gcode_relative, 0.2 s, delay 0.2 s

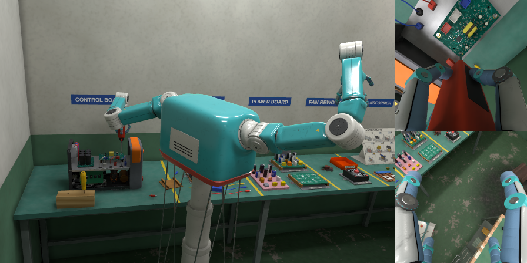R 329 -454 792, 67 9 -74, -31 -87 -38, 126, tips 0 -73 123, 72 0 123, 0 72 123, -72 0 123. L -21 739 322, -1 1 -100, -88 48 1, 35, tips 0 23 122, 23 0 122, 0 -25 122, -25 0 122. Base. Camera -954 -1001 1011, 63 70 -32, 76 -65 8

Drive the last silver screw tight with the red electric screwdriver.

T2 G91 G1 X-3.7 Y-1.5 Z9.1 A0.0 B0.0 C0.5 S20.0
